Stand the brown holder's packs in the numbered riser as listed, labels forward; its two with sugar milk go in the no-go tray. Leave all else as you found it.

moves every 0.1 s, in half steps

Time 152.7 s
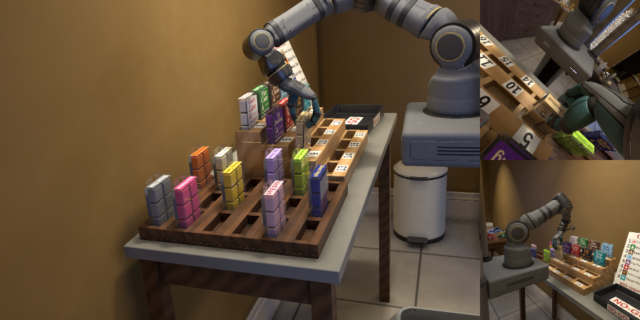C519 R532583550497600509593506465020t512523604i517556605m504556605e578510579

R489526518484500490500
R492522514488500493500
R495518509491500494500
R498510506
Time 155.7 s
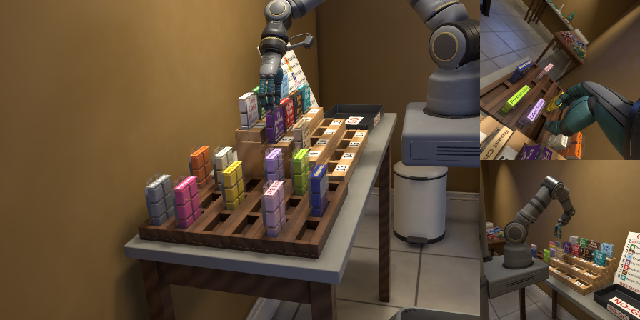C519 R514567538501600499452500413033t513516604i517562605m504562606e595493576

R435512495500580500500
R430516500500578500500
R424520505502576501500
R419524509501572502500
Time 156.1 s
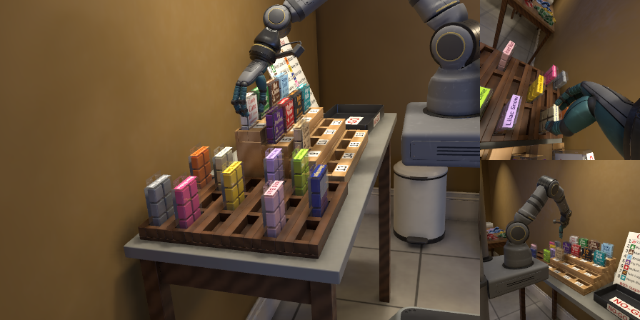C519 R501570538501600499416500446033t513516604i517562605m504562606e592491567

R416528513501570502500
R415530517502566501500
R412532518502564501500
R412532520504564501500
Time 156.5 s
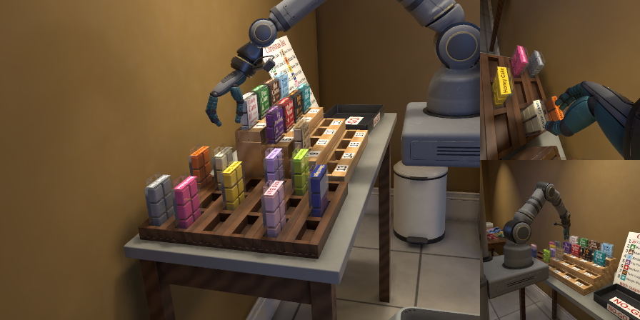C519 R485576541501600498401500485033t513516604i517562605m504562606e582494556

R412534520504564501500
R416532519504564501500
R423530517504560501500
R443524512504550501500
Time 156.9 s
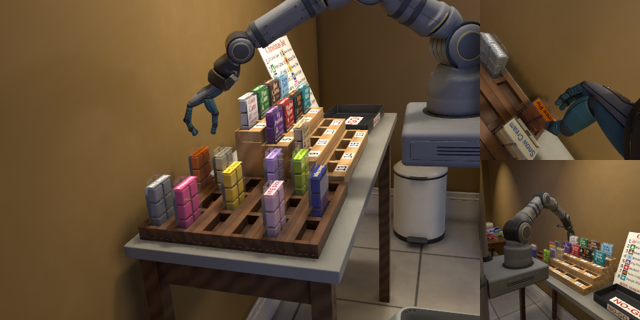C519 R470581544500600498403501524033t513516604i517562605m504562606e571506542

R463520507504538501500
R482512504504522501500
R493506502502510501500
hold
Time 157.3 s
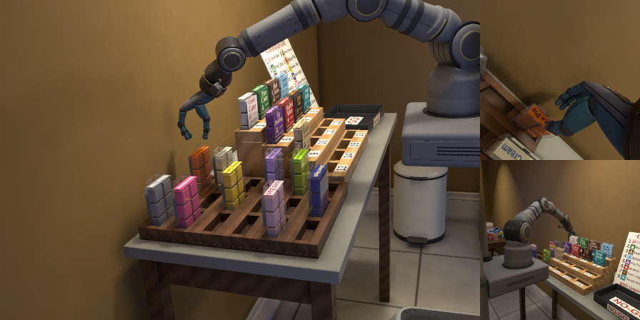C519 R467583544500600500407500537033t513516604i517562605m504562606e567513537

hold
hold
R504516501
R504534501
R504552501
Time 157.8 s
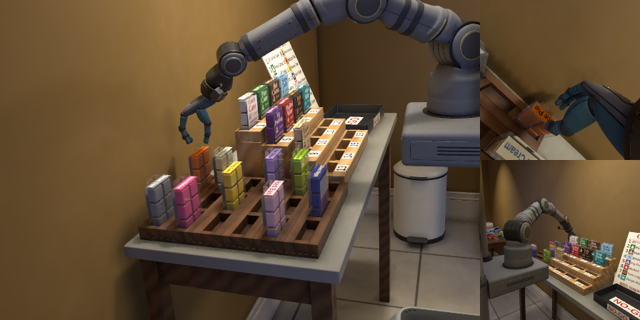C519 R467587544500600500407500537033t513516604i517562605m504562606e567514536

R501558502
R501552502
R501542502
R501524502
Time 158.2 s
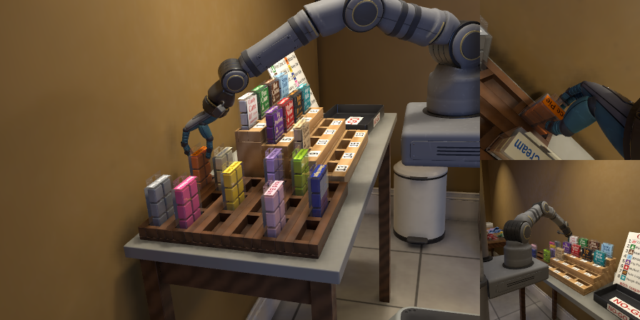C519 R467596544500600500407500537033t513516604i517562605m504562606e565518536

R501510502
hold
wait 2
Rt500504500i500498500m500496500
Rt500509500i500492500m500491500
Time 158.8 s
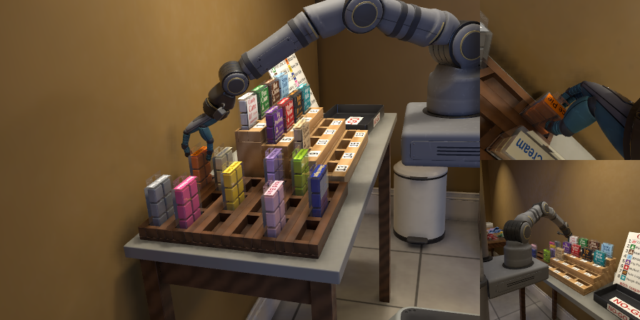C519 R467597545500600500407500537032t513517604i517562605m504562606e565519536

Rt500512500i500488500m500488500
Rt500504499i500498499m500498499
Rt501508498i500497499m500499498
Rt501514496i500495498m500498498
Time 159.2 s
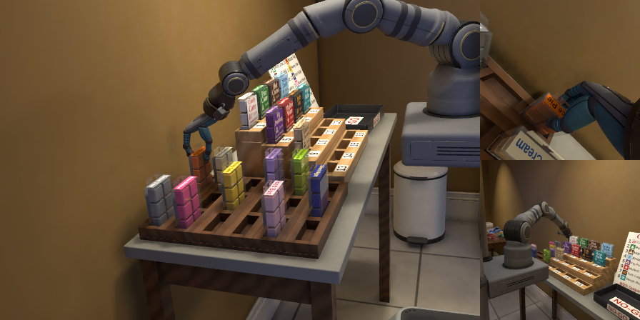C519 R467597545500600500407500537022t513522605i518557605m504557605e565519536

R500496500m500496498
R500476500500498500500i500492498m500494499
R500450500500496500500i500491498m500494498
R501420502500484500500m500494498
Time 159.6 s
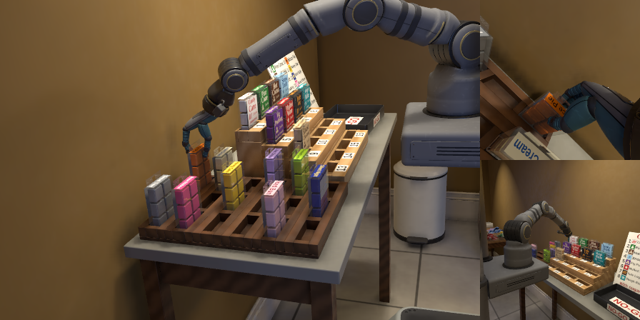C519 R467594544500600500407500536019t513525604i518556605m504556605e565517536

R501402502500470500500t501512497
R501390502499458498500
R501388502497452497500
R508390500497446497500
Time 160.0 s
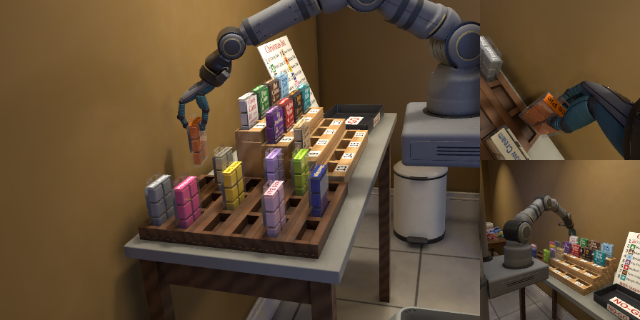C519 R467576544501600500401501514019t513524604i518556605m503556605e569508544

R517394498497442497500
R532404496497438497500
R545416493497434497500
R558428493499430496500
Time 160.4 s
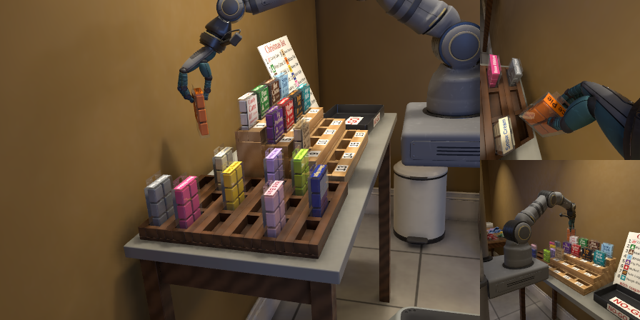C519 R472558543503600499403503476019t513524604i518556605m503556605e574503554

R565438488499430496500
R573448489499430496500
R578458486499430496500
R584464487500430494500
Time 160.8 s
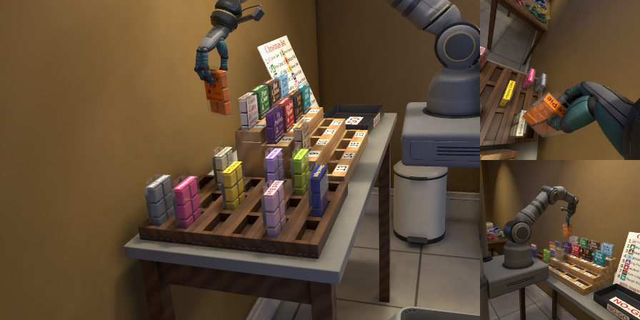C519 R485548541505600501422505437019t513524604i518556605m503556605e579498561

R586468488500430494500
R587472490500430494500
R588476496500430494500
R590480505502430494500
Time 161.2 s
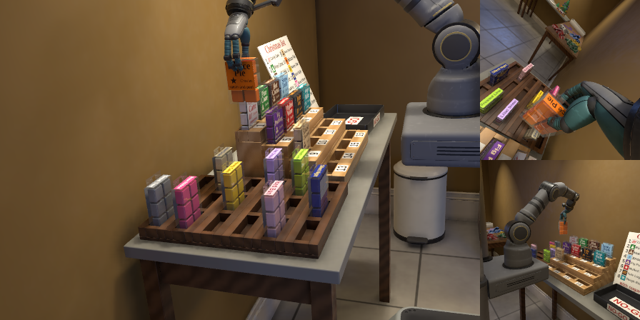C519 R500542540506600504456507410019t513524604i518556605m503556605e584495564

R590482513502430494500
R590488526502430494500
R588492536502432494500
R586500552503436495500
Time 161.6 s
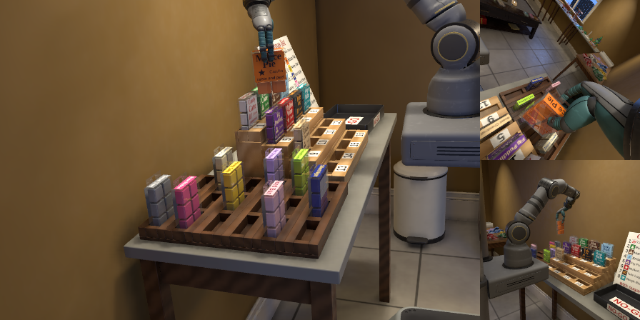C519 R516540544505600508498509400019t513524604i518556605m503556605e589492566

R581506563503438495500
R577514574503442497500
R572522581503444497500
R567532584505446497500
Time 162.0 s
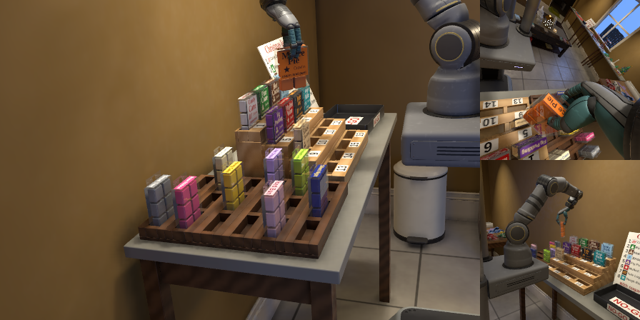C519 R530542556502599512535510407019t513524604i518556605m503556605e595490568

R562542579505444497500
R554556570505440497500
R545570557505438497500
R529586539505440497500t501513496m500496499
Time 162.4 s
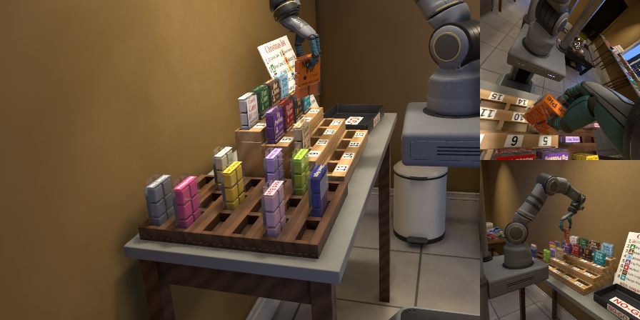C519 R540551569498599515566512426019t513524604i518556605m503556605e597489570

R517596523504442499500
R508598510502444501500
R505594505502448501500e476524520
R502578501500462500500
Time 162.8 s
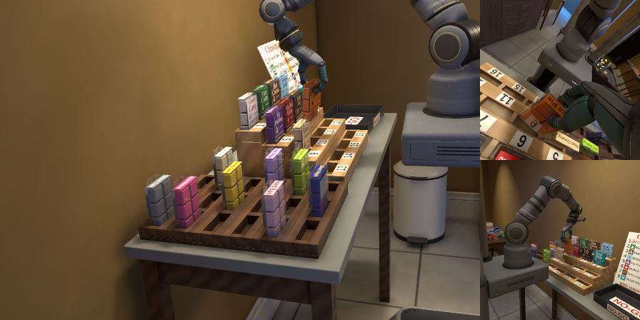C519 R542569572493599515588513454019t513524604i518556605m503556605e594492573

R502560501500476500500
R500534500500488500500
hold
hold
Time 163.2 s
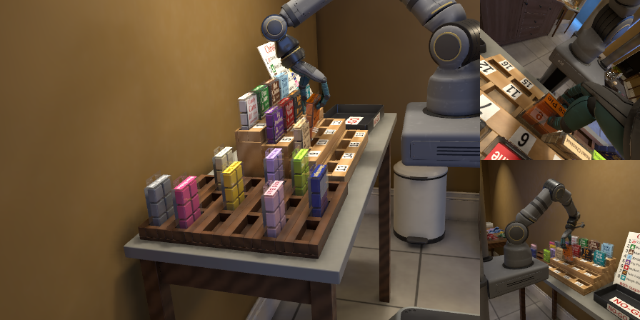C519 R542577572492599514592513464019t513524604i518556605m503556605e591495575

hold
R499506504495504497500
R496512507491506494500
R496514507491506494500
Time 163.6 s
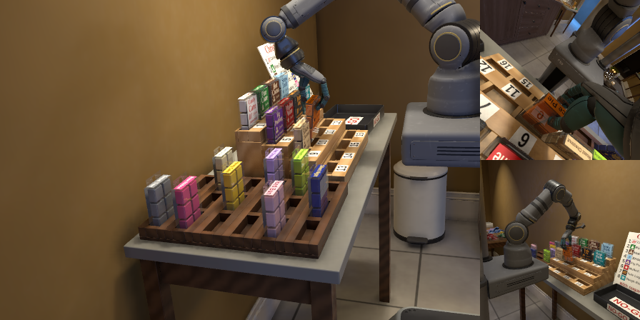C519 R542578572494599511592510462019t513524604i518556605m503556605e590497577

R499510504
R504508499
R505506495
R503506495
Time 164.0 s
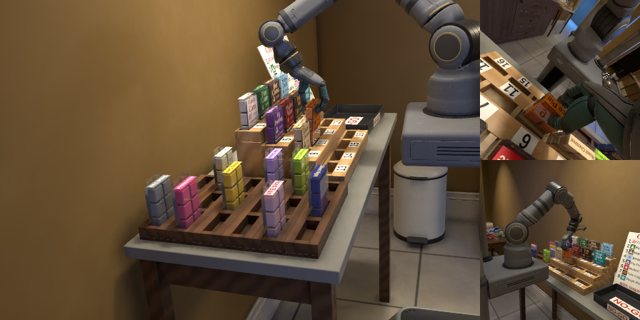C519 R542580572495599510592508461019t513524604i518556605m503556605e589498578

R497506495
R493512504493500496500
R490520514488500493500
R489526520482500489500
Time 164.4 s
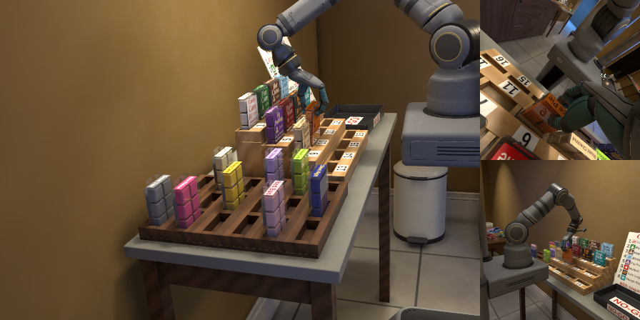C519 R541582572497600506592505461019t513525604i518556605m503556606e587501579

R489526518484500490500i499491497
R492522514488500491500
R495518509491500494500
R497510505
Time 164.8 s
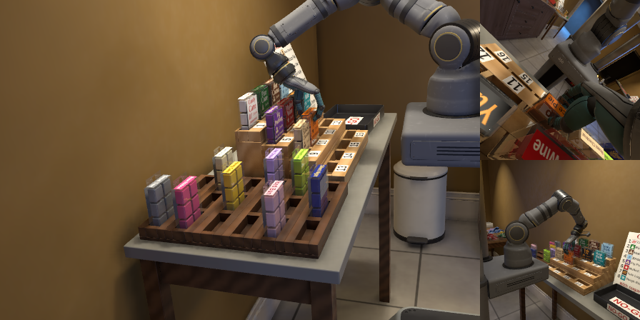C519 R539586575503600498592496461019t512524604i518556605m503556605e583507582

hold
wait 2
Rt501506498i500496499m500498499
R502496501t500499500i500499500m500499500
Ri500501500m500501500
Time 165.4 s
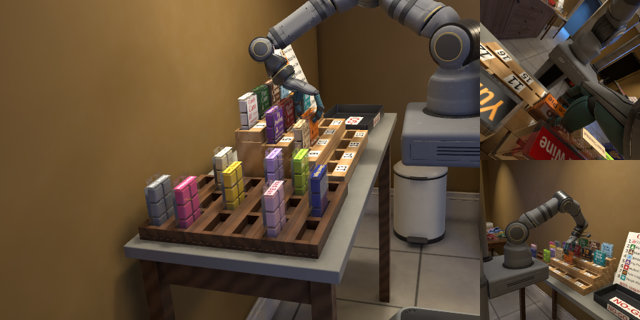C519 R539587575504600497592495461020t512523604i518556605m503556605e583508583

Rt500499500i500502500m500502500
R499496502t500499500i500503500m500503500
R499492502t500498500i500503500m500503500
R500476500t500494500i500505500m500505500
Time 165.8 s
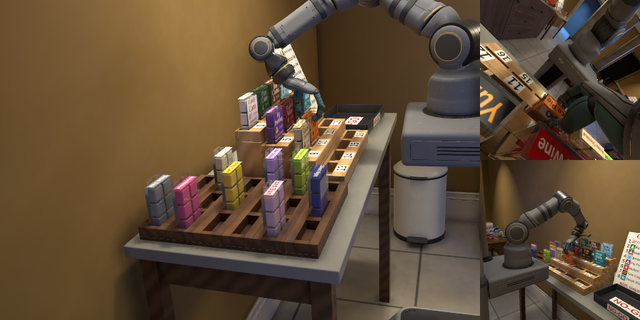C519 R539586575504600497592495461025t512521604i518559605m503559606e583508583

R500454500500502500500t500495500m500503500
R500424500500510500500
R500406500500520500500
R498400491500534500500t501499500
